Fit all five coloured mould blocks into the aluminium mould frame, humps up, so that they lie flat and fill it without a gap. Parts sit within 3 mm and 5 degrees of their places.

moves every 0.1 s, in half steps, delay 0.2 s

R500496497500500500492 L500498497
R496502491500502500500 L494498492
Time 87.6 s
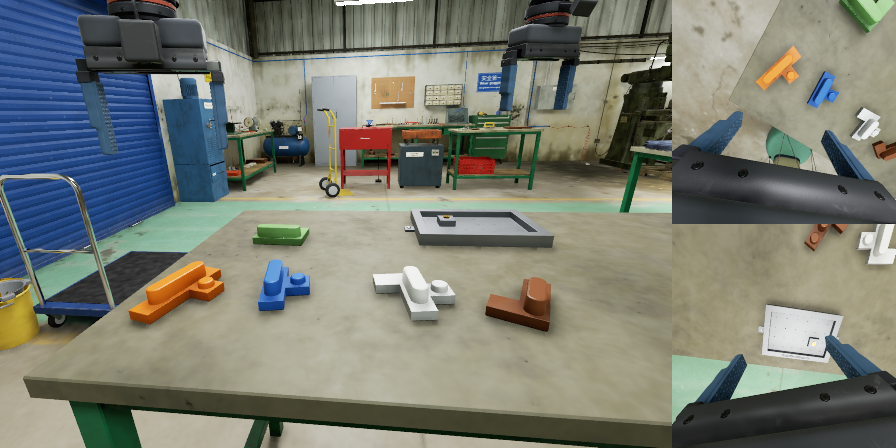C519 R590499408500600500403500474110e685462326 L450507347500600500597500526110e370469251

R493510480500506500475 L484496485
R487522462500514500500 L466496468
R479536443500520500484 L448496451
R473548428500526500500 L433498438
R469550423500528500483 L428498434e468516424
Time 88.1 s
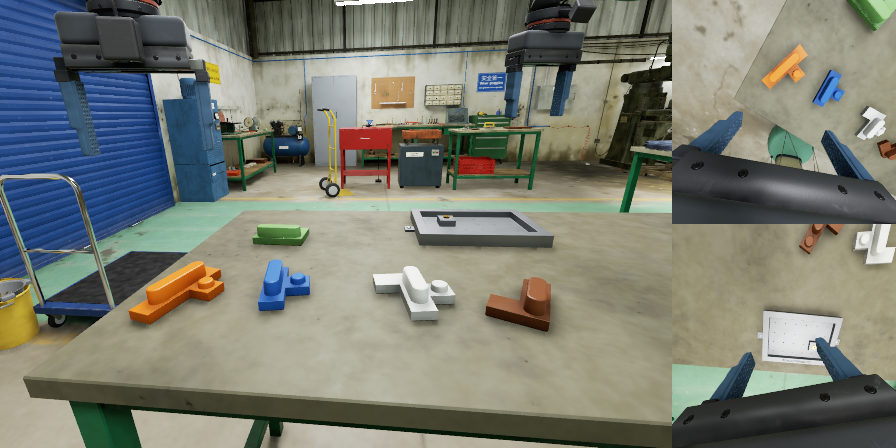C519 R587504401500600500401500483069e687464325 L444507342500600500597500526110e366471243

R471550424500528500500e504510499 L431498435
R471554422500528500492e503510500 L428498434
R472554423500528500500e504514502 L429498436
R472554426498528501500e499514506 L431498435
R472552426498528501500 L433498438
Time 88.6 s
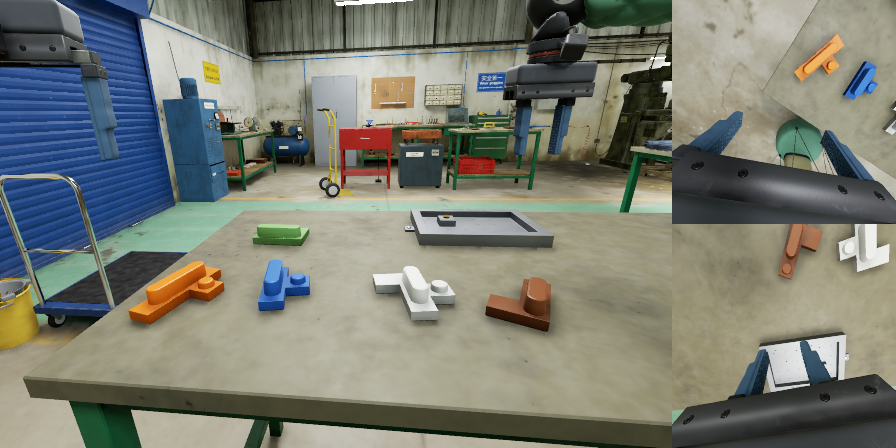C519 R579519381501600501400500509044e691468322 L425507324500600500597500526110e358476220

R473552425498528501500 L434496439500500500500
R473554425500526500500 L447496450
R474554422500528500500 L465498464
R473552425500528500500e488508514 L484498482
R472556423498528501500e485508516
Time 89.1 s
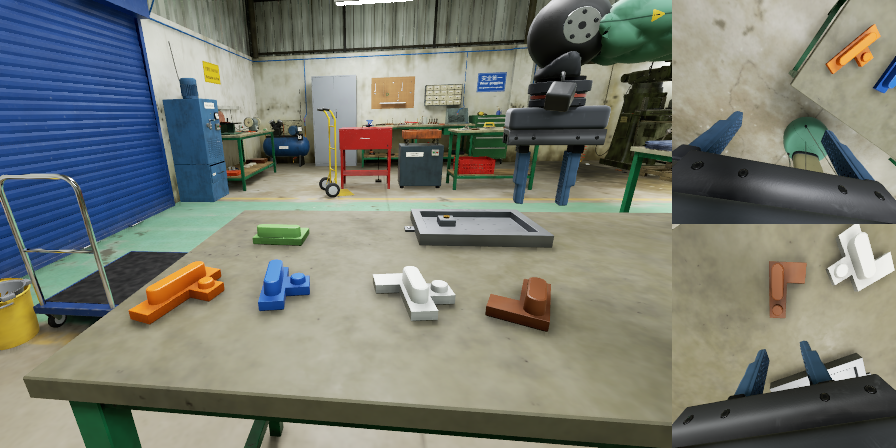C519 R571533362501600501406500534044e691471323 L409507311500600500597500526110e354482201

R477554432498524501500e483512518 L502496499
R482550443498520501500e483514518
R489538463500514500500
R494528479
R500514493
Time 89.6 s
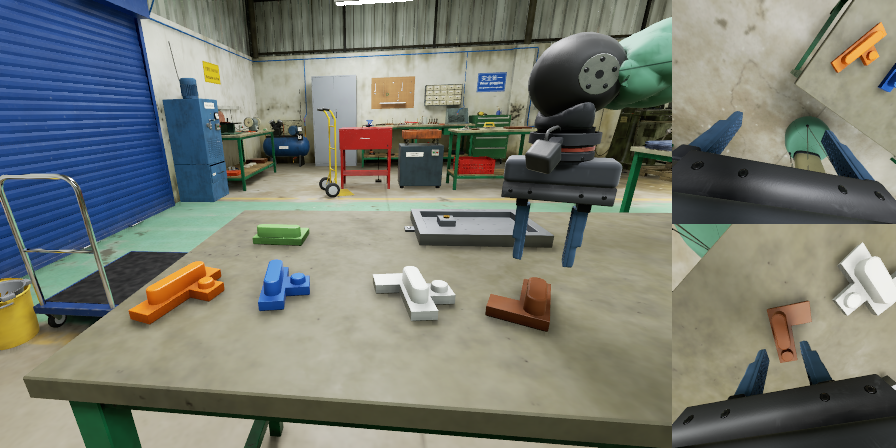C519 R565547346501600500415501553044e688473326 L408507310500600500597500526110e354482200

hold
R502498499
R502498499
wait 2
L503496498
R505496496 L505494496
L505492496
R504496499
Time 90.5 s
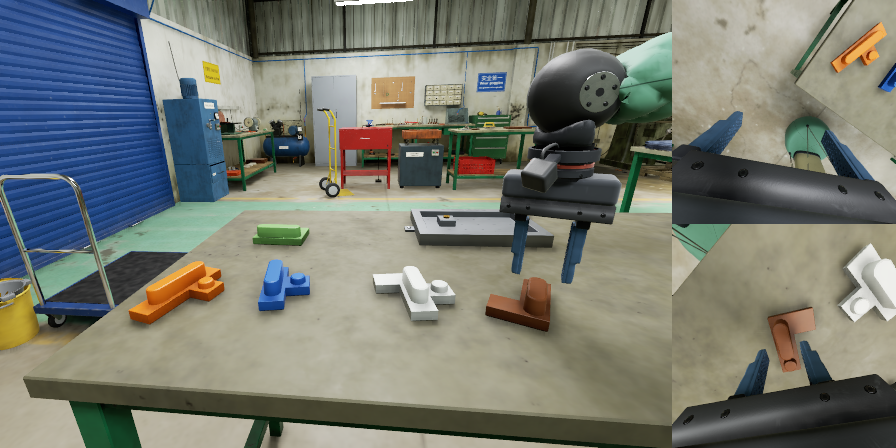C519 R565549345501600500415501553044e688474327 L408507310500600500597500526110e354482200

hold
hold
R500506500
R500514500501500502496
R500522500
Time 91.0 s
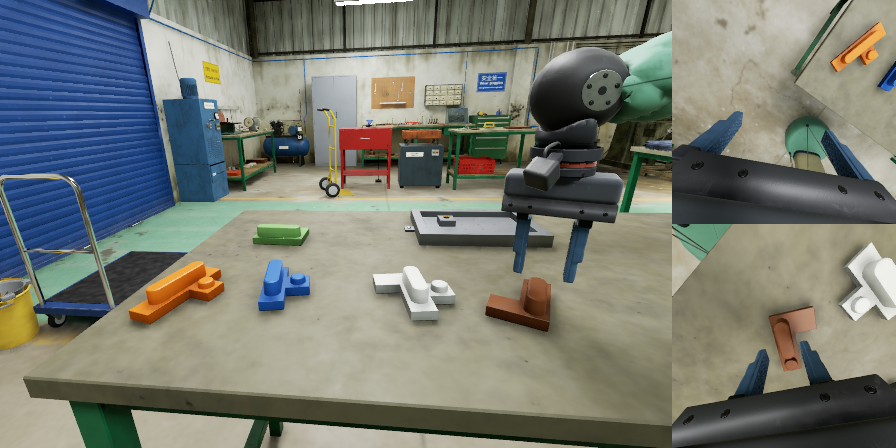C519 R565549345501600500415501553044e688474327 L408507310500600500597500526110e354482200

R502526499500500500490
R502524499
R502516499
hold
hold
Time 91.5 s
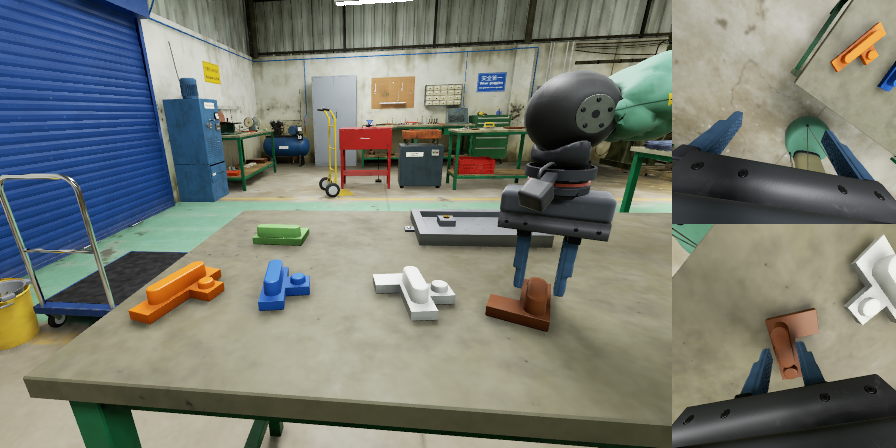C519 R565556345501600500415500553034e687477328 L408507310500600500597500526110e354482200

R503498498501500502466
hold
R502498499500500500500
hold
hold
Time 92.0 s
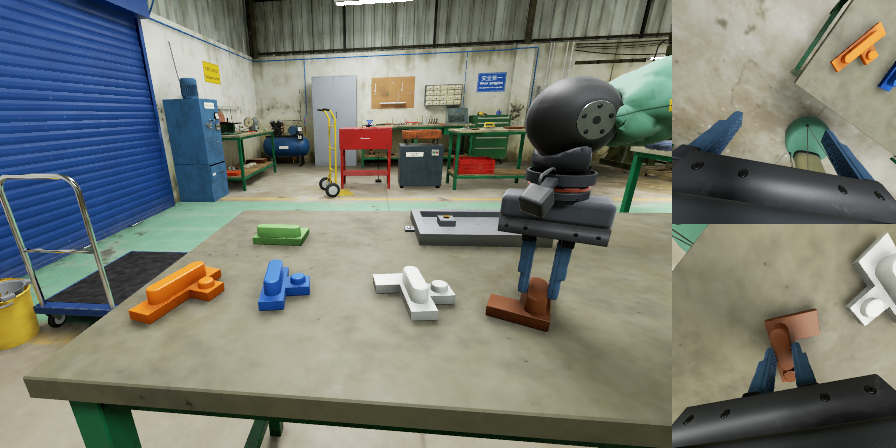C519 R565556345500600501415500553022e688477328 L408507310500600500597500526110e354482200

hold
R503486498
R502470499e497486500
R502448499500502500500e498476497
R501432504500506500500e498474497
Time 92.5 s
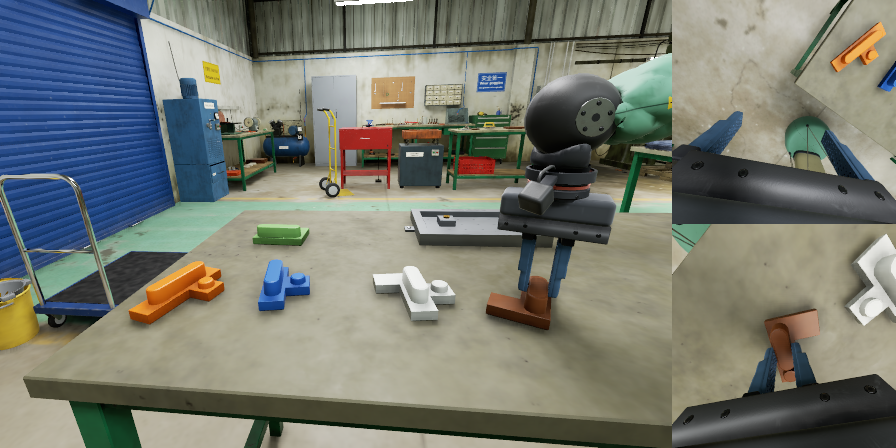C519 R565554345500600500415500553022e688476327 L409507310500600500597500526110e354482200

R498436521500518500500e493476500
R497450540500534500500e485480506
R495474559500552500500e478488514
R491488574500566500500e473494520
R493496580501570502500e468496521
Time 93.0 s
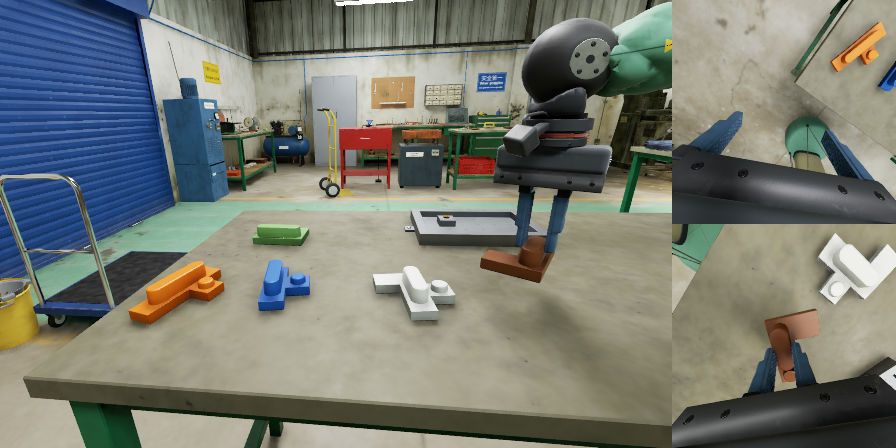C519 R564540353500600500431500572022e686470327 L408507310500600500597500526110e354482200

R493496580501570502500e468498521
R491496582503572500500e465496524
R492496579502570499500e458496527
R491496577500568500500e459496526
R490496580501570502500e456494525
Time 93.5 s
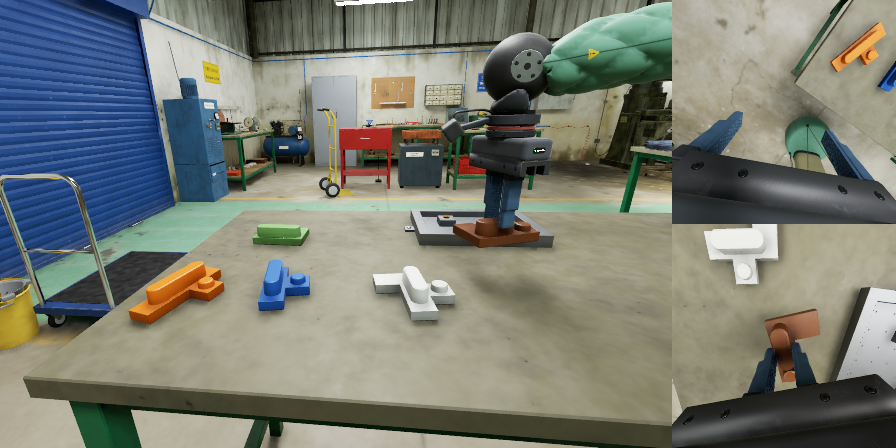C519 R561540375501600500489500599022e679468332 L408507310500600500597500526110e354482200

R492496579503570500500
R491496582503572500500
R491496582503572500500
R492496579501570502500e448496527
R492496579501570502500
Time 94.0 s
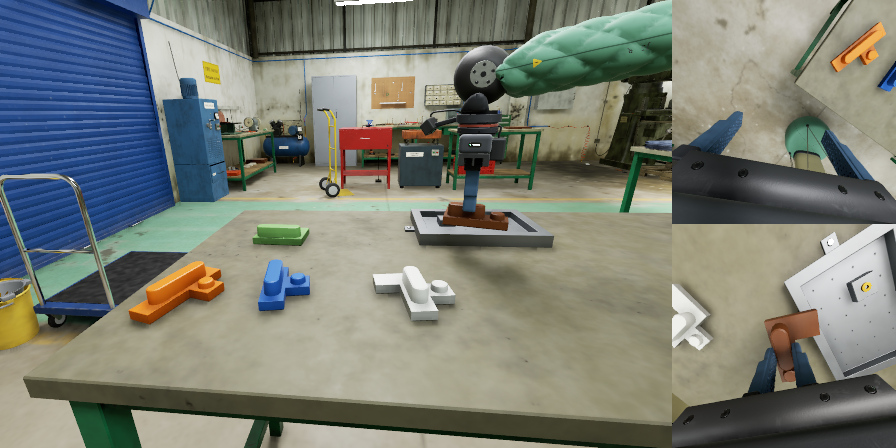C519 R558540397500600500552500585022e669467338 L408507310500600500597500526110e354482200

R491496582502570499500
R491496582502570499500
R490496580502570499500
R493496580501572502500
R492496576501568502500e430504527
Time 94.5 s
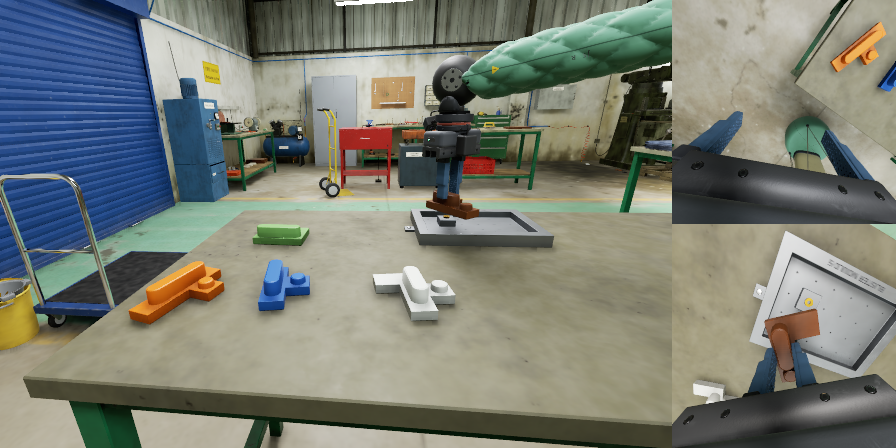C519 R556540419500600500593500536022e656466343 L408507310500600500597500526110e354482200

R492500566503560500500
R495504549502546499500
R499506528502526499500
R501506512500512500500
hold
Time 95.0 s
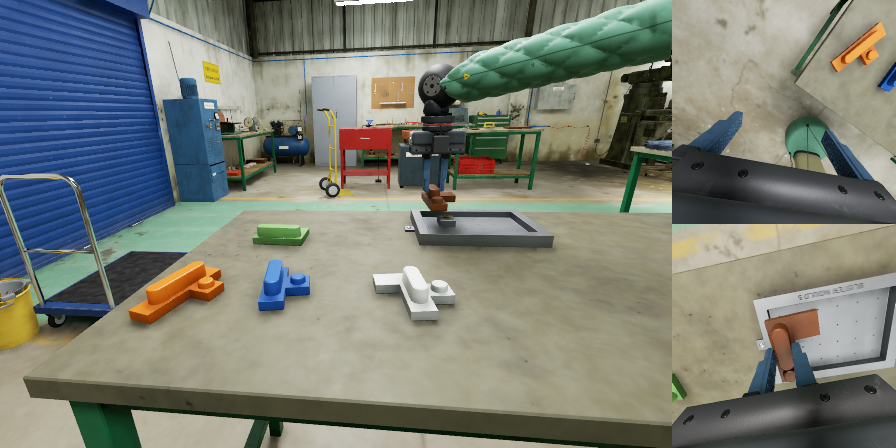C519 R554542435500600500599500490022e645466348 L408507310500600500597500526110e354482200

R503500498501500502500
hold
hold
R500506500
R500516500
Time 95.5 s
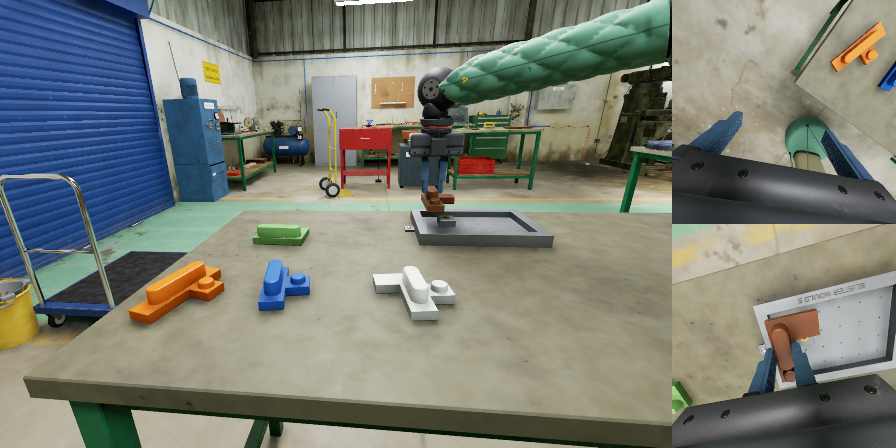C519 R554542435500600500599500489022e645467348 L408507310500600500597500526110e354482200

R502524499
R504524499
R504520499
R502516499
R500516497
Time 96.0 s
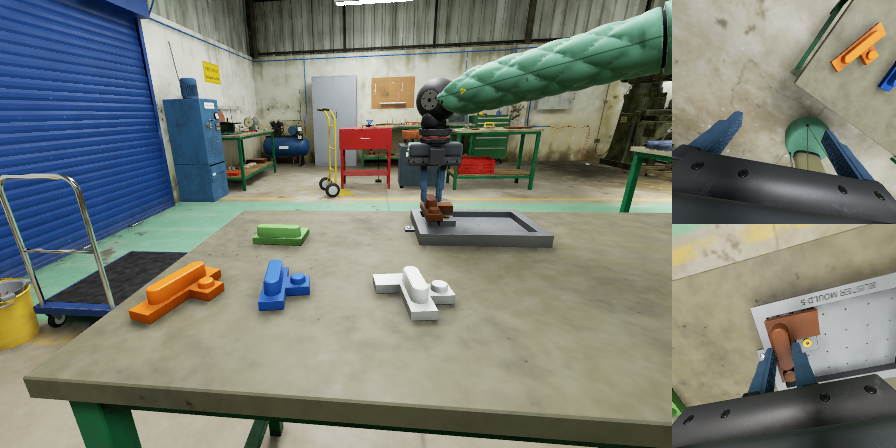C519 R554549435500600500599500489022e645470349 L408507310500600500597500526110e354482200

R502516499
R502514499
R502508499500500500500
R503502498
hold
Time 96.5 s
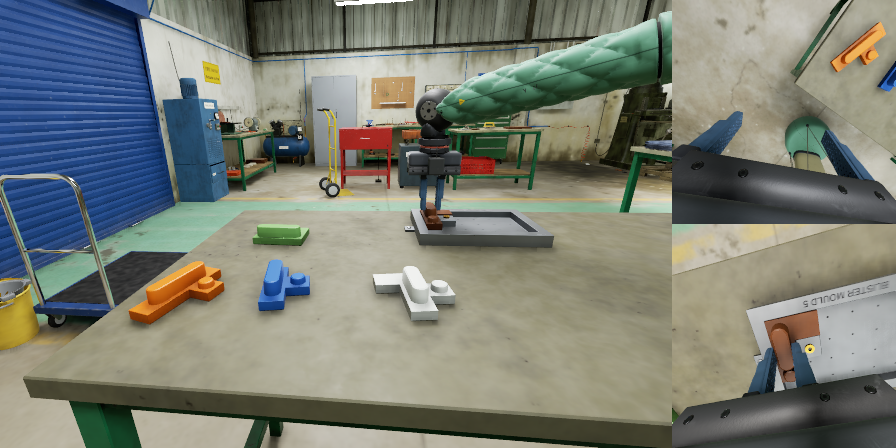C519 R553553435500600500599500489022e644472349 L408507310500600500597500526110e354482200

hold
hold
R502498499500500500510
R502498499500500500505
hold
hold
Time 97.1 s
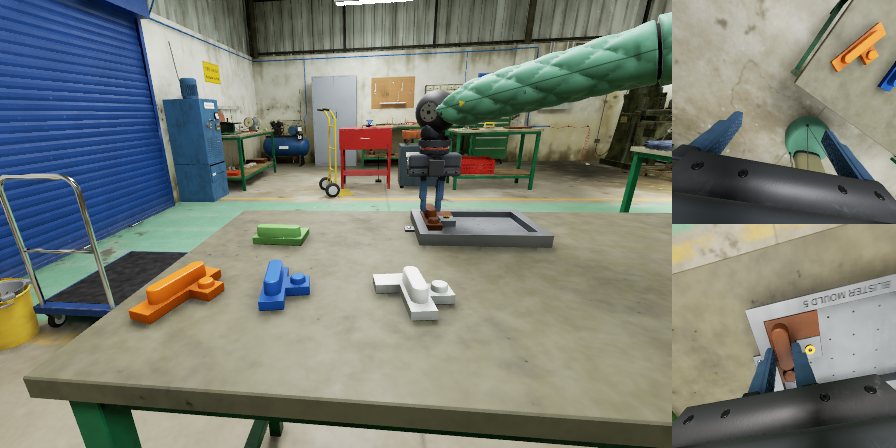C519 R553553435500600500599500489032e644472349 L408507310500600500597500526110e354482200

R503490498
R502480496
R492468489500498500503
R475462474
R455468457500498500507
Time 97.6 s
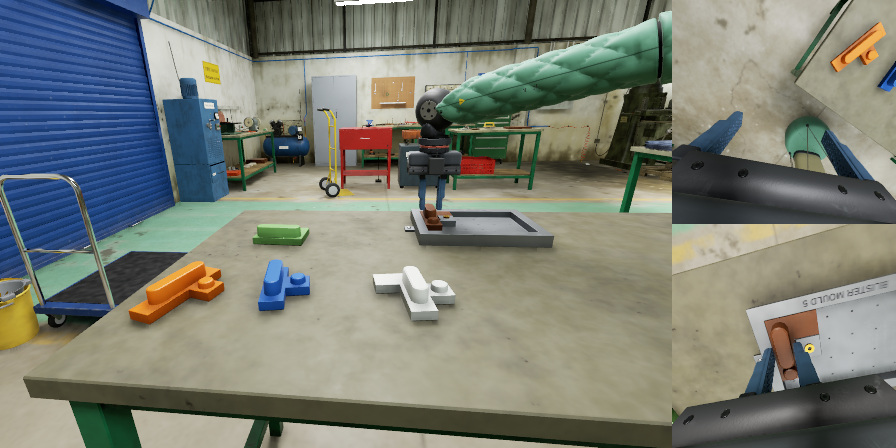C519 R553551435500600500599500489027e645470349 L408507310500600500597500526110e354482200

R436484438500496500500e469490506
R426494428500494500505e459488509
R421498425500494500500e454492509
R423498425500496500504e453496511
R423498425498496501500e451500512
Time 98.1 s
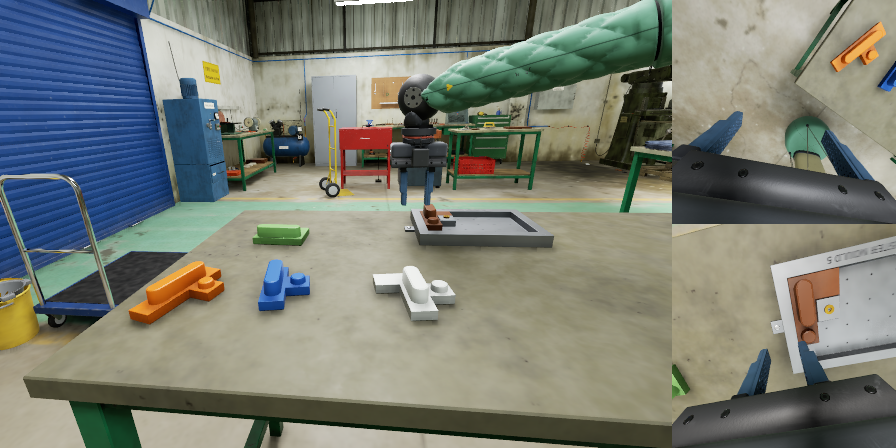C519 R537546421501600500600499493039e639465349 L408507310500600500597500526110e354482200

R422496423498494501500e448500511
R422498423498494501500e443498511
R423498425500494500500
R422496423501494502500
R421496422
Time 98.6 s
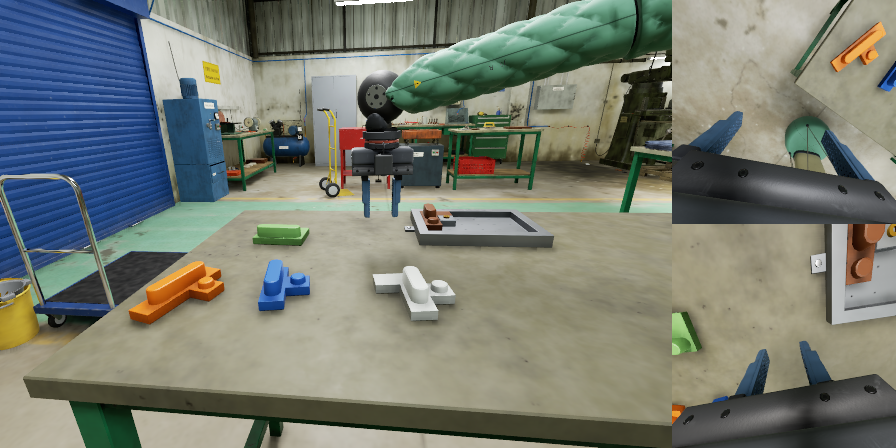C519 R516547401500600500600500497043e628462351 L408507310500600500597500526110e354482200

R423498425500496500500
R423498425498494501500
R419498423498494501500e421498505
R422496423500494500500
R422496423500494500500
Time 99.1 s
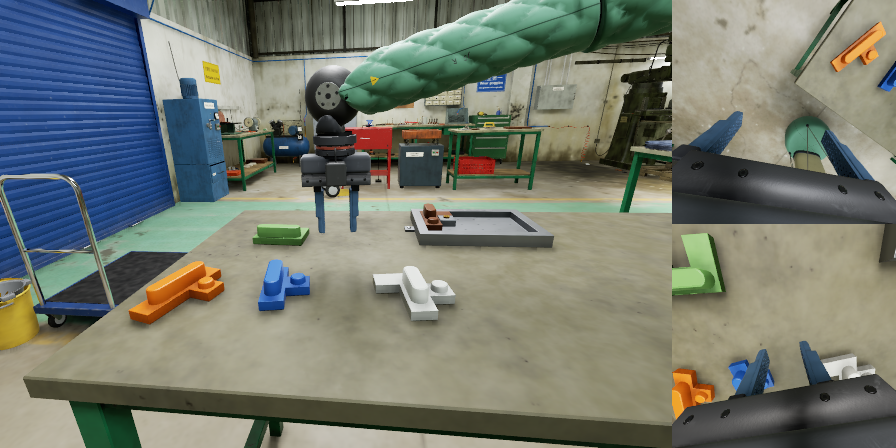C519 R495547381500600500600500502043e612459352 L408507310500600500597500526110e354482200

R429500429
R442508443500496500500
R462510463
R483510480
R497506492
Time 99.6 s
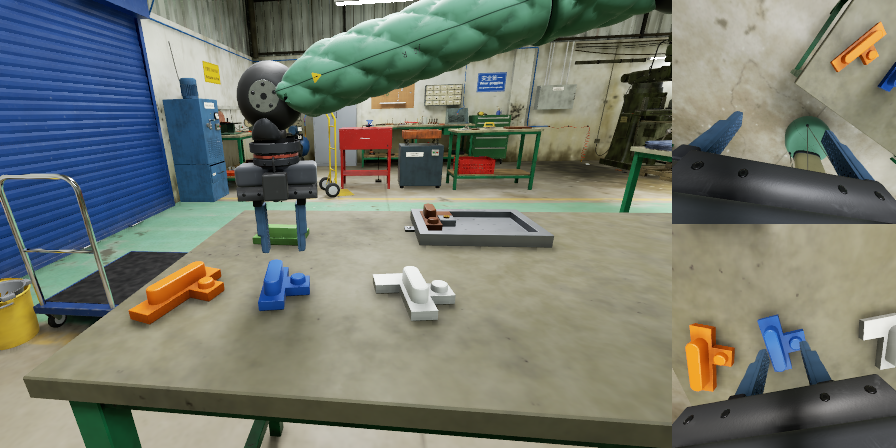C519 R476548364501600500600499507043e597458351 L408507310500600500597500526110e354482200

hold
hold
hold
R500504497
R500512500498500501497
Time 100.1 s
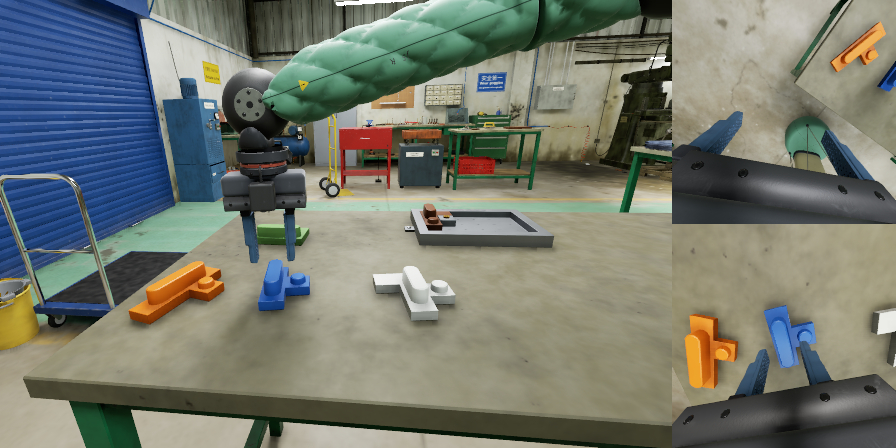C519 R474550363501600500600499507043e596459352 L409507310500600500597500526110e354482200

R500522500
R502524499501500502492
R503520498
R503510498
R503504498
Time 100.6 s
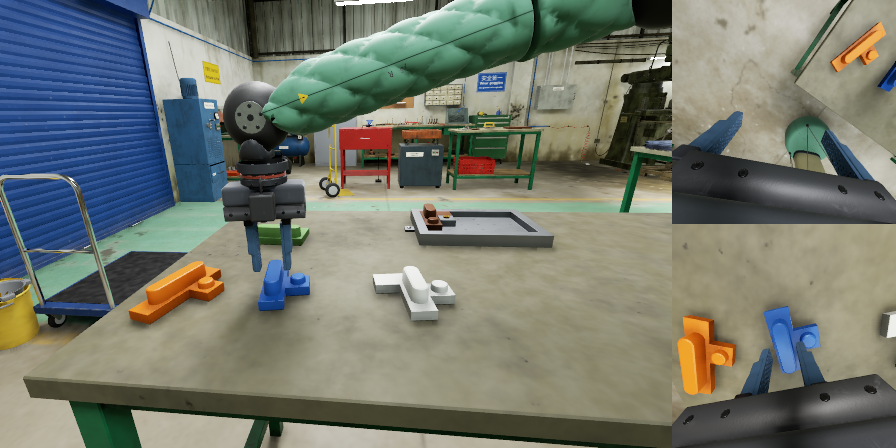C519 R474555363500600500600500507034e595462352 L408507310500600500597500526110e354482200

R502500499
hold
R503496500500500500466
hold
hold
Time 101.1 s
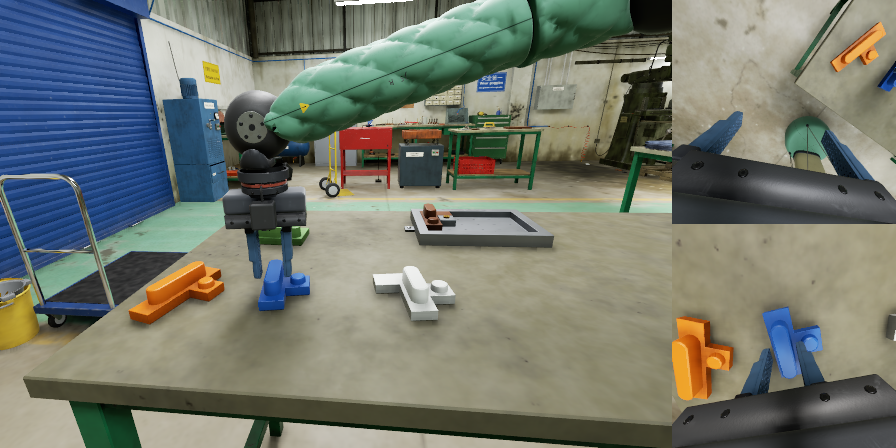C519 R474556363500600500600500507034e595463353 L408507310500600500597500526110e354482200

hold
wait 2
R504486499
R510470503500498500500
R524446512500490500500
R544432522500480500500e535480496
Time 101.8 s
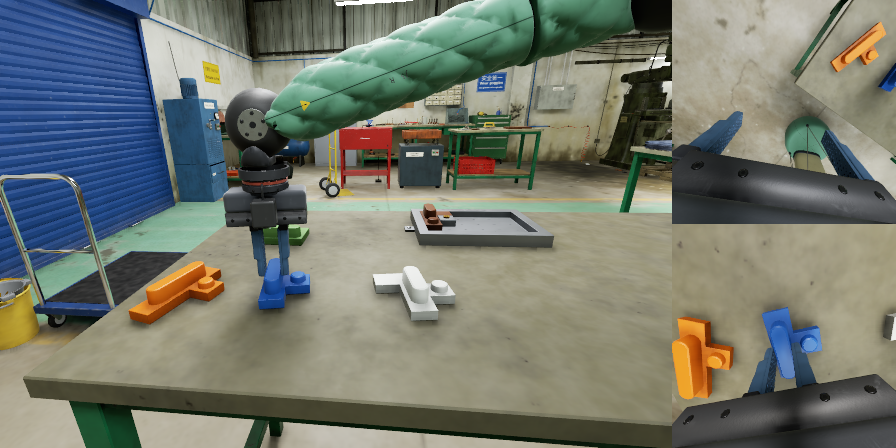C519 R475554363500600500600500507022e596461352 L408507310500600500597500526110e354482200

R563436533500472500500
R574450542500466500500
R579474545500464500500
R579490545500464500500
R579496545500464500500
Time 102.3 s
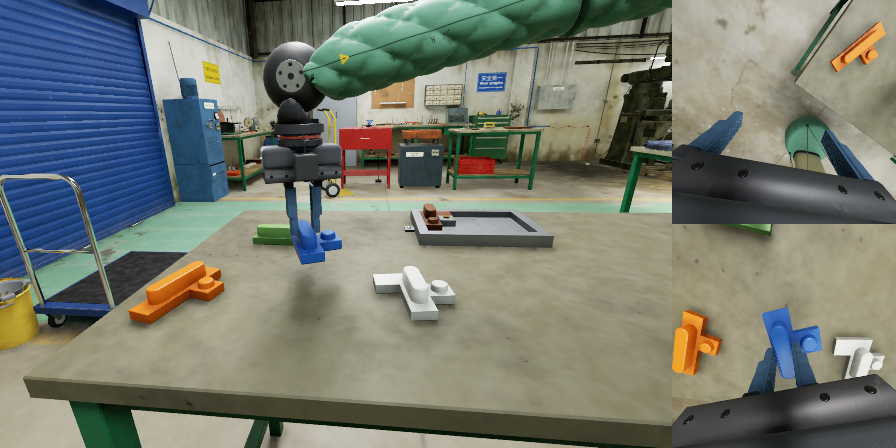C519 R491541372500600501594500533022e613458351 L409507310500600500597500526110e354482200

R579496545499464498500e553520500
R582494546499464498500e553518497
R578494544500464500500e555520496
R578496544501464502500e550524497
R579496545500464500500e549522495
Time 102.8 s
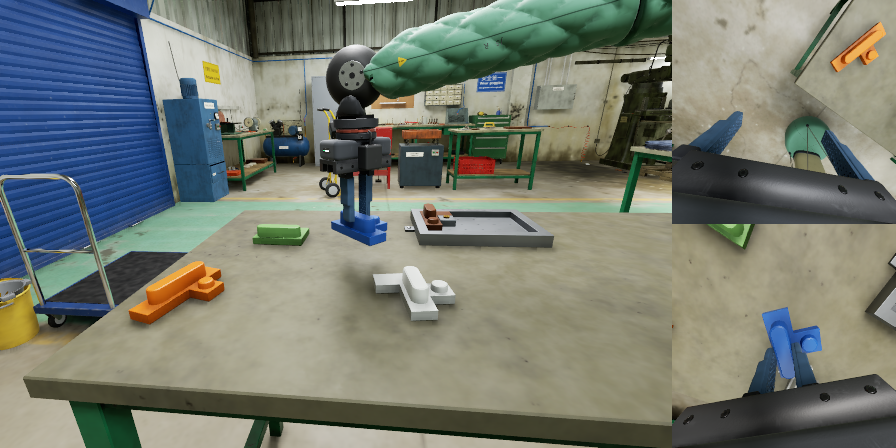C519 R511541385500600500578500562022e632462350 L408507310500600500597500526110e354482200

R582496546500464500500
R578496544500464500500
R579498545502464499500
R579498545502464499500
R579496545500464500500e537520492
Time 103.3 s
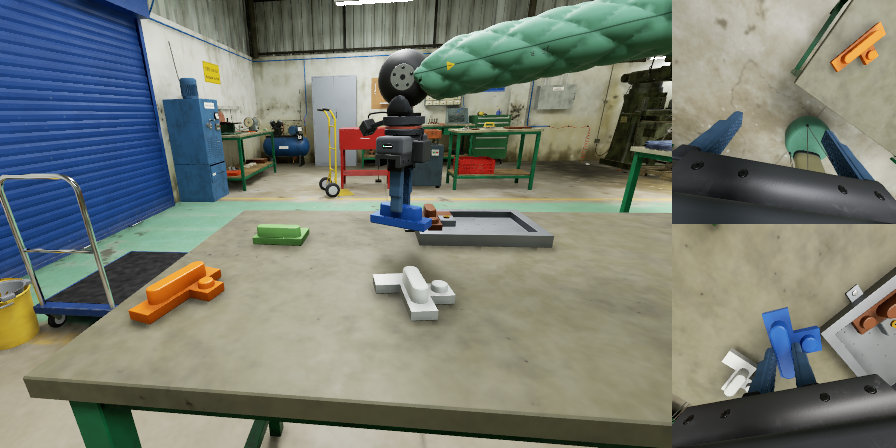C519 R532540397500600500553500585022e648466347 L408507310500600500597500526110e354482200

R582496546500464500500e536516491
R582496546500464500500e533516490
R575498543500466500500e531522492
R566500538500470500500e524522495
R553504527502476499500e513516498
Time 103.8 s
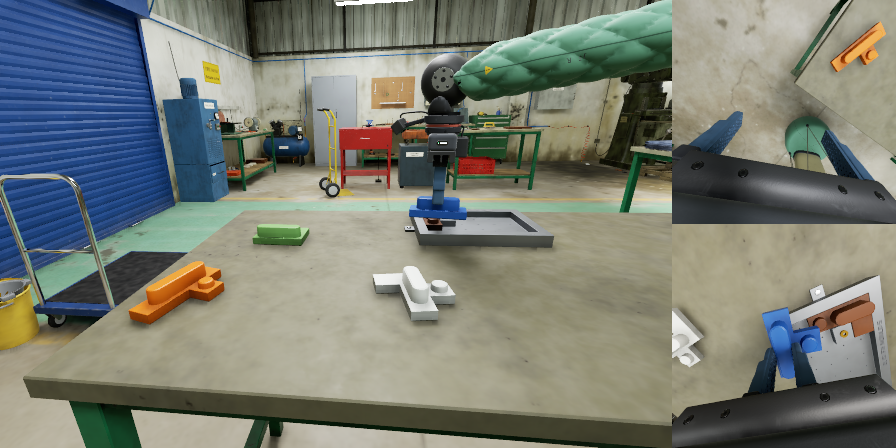C519 R553541409500600500523500597022e660470343 L409507310500600500597500526110e354482200

R532506516502486499500e501512502
R515506506e492510506
hold
hold
hold
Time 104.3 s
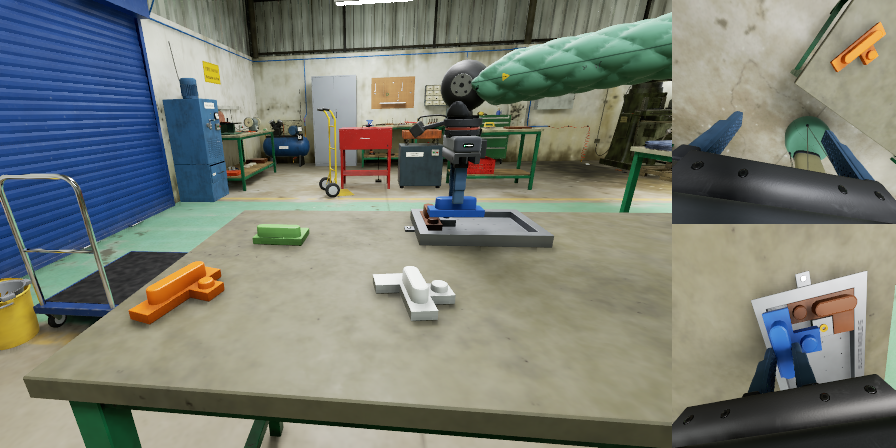C519 R560543414500600500511500599022e664472341 L408507310500600500597500526110e354482200

R502506499
R500516497
R500524497
R500524497
R502522499
R503518498
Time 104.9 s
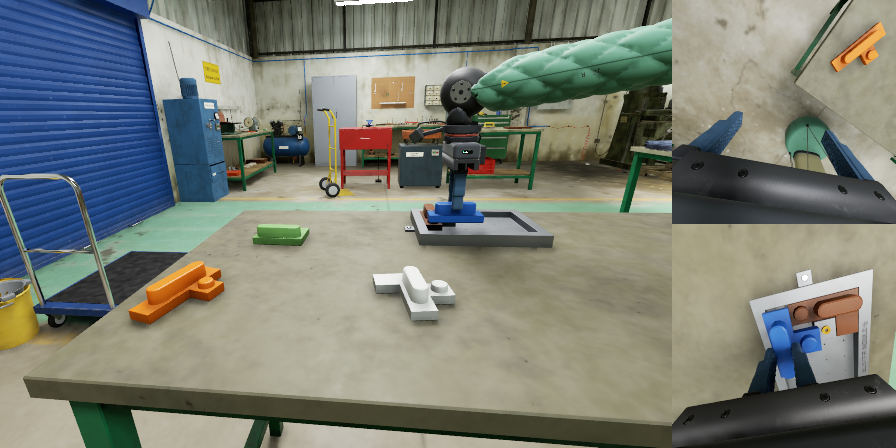C519 R560547413501600500512500599022e664474342 L408507310500600500597500526110e354482200

R503514498
R502514499
R502514499
R502510499
hold
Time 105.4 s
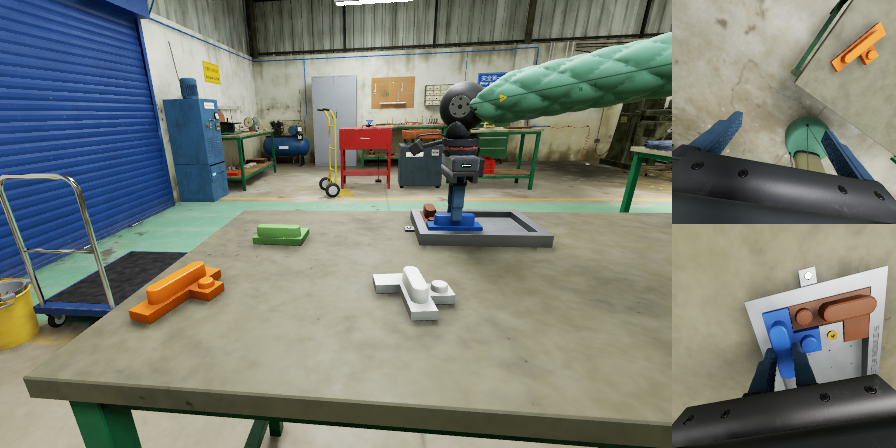C519 R560552413501600500512500599022e663476343 L408507310500600500597500526110e354482200

R502498499
hold
hold
R502500499500500500510
R502500499500500500505
hold
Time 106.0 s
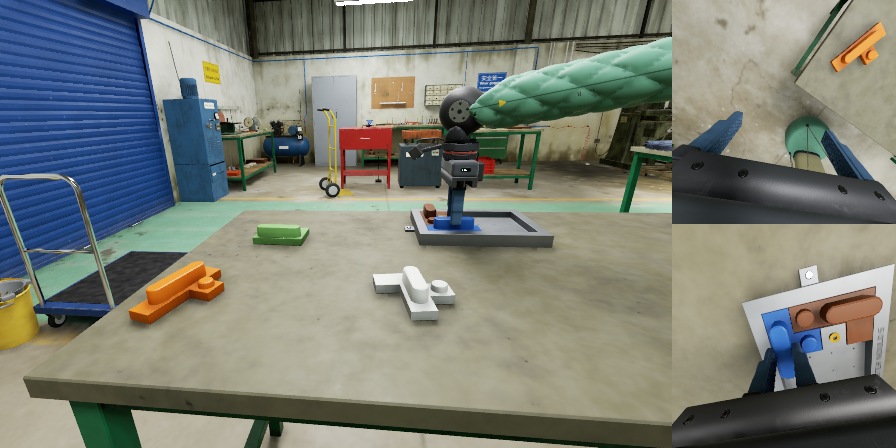C519 R560553413500600500511500599022e664477343 L408507310500600500597500526110e354482200

hold
R503496498
hold
R502490499
R500480497
R489468498500500500503
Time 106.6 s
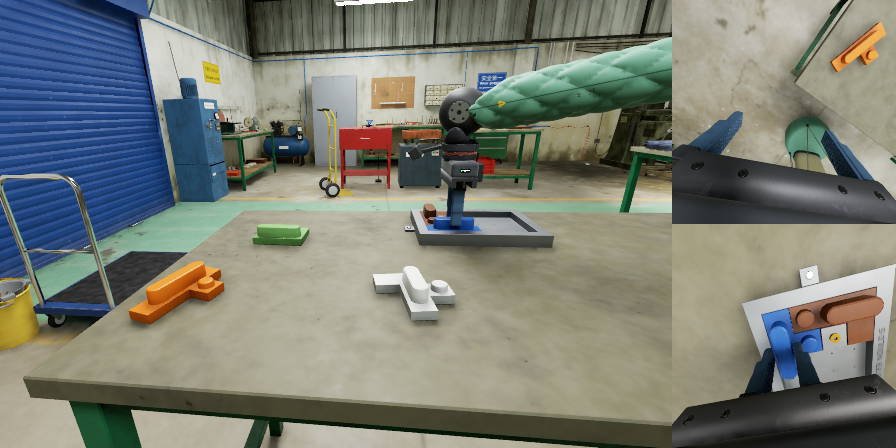C519 R560554413500600500512500599027e663477343 L408507310500600500597500526110e354482200

R469462498e459484516
R440470500500500500507
R414484499
R400494500500502500504
R397498500
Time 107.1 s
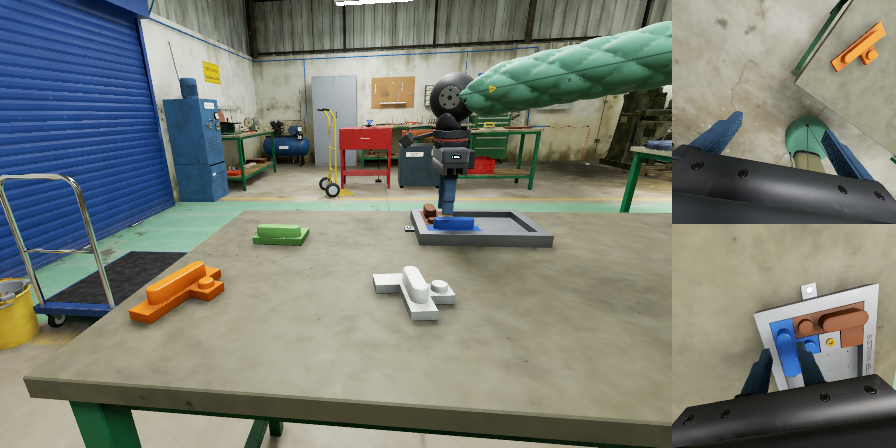C519 R550547414500600500512500599034e654473346 L408507310500600500597500526110e354482200

R397498500501502502505e397502530
R396496498
R397494500
R396498498
R397498500500502500500
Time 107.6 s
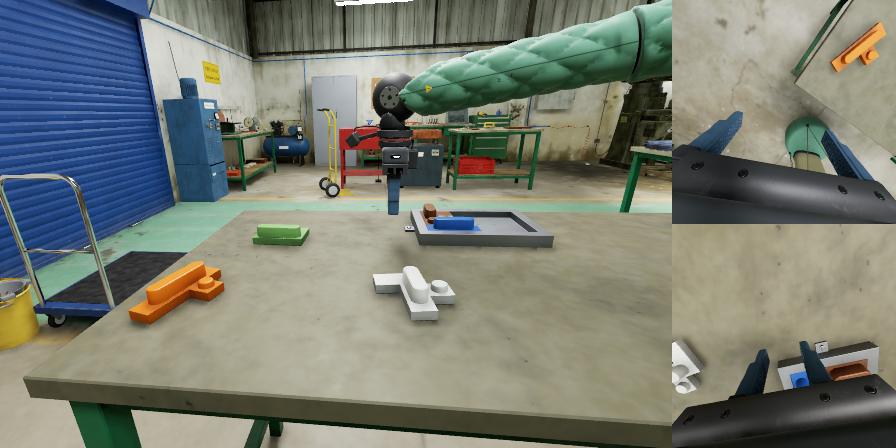C519 R522546414500600500513500599043e630473353 L408507310500600500597500526110e354482200

R396498501
R397498500501502502500e383514508
R399496499e382514504
R397494500e379518499
R397496500
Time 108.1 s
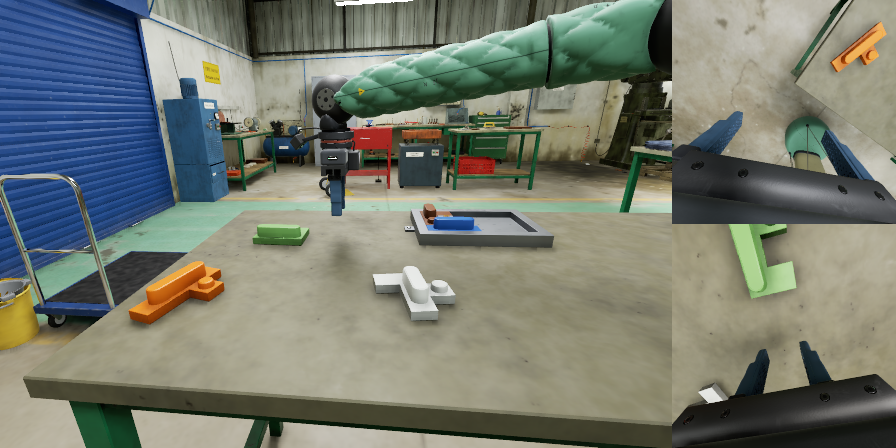C519 R494547415500600500514500599043e603474356 L408507310500600500597500526110e354482200

R404500500501502502500
R423508498
R449512499
R477510500
R497504500
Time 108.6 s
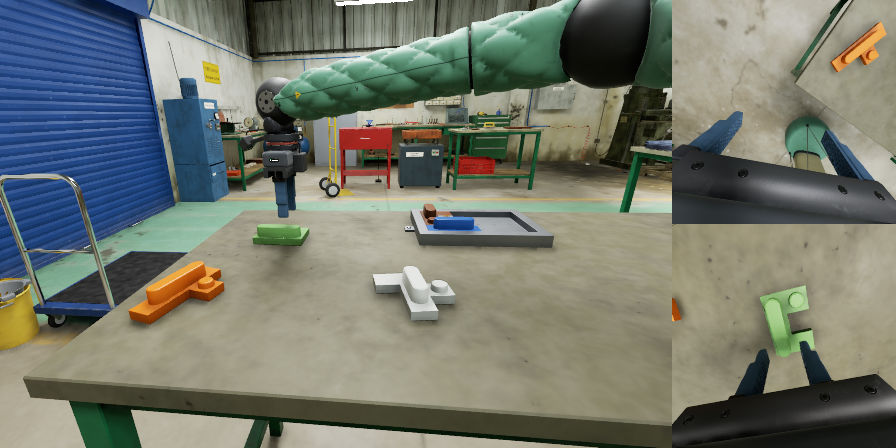C519 R469548415500600500515500599043e580478354 L408507310500600500597500526110e354482200

hold
hold
R502498499
hold
R502502499
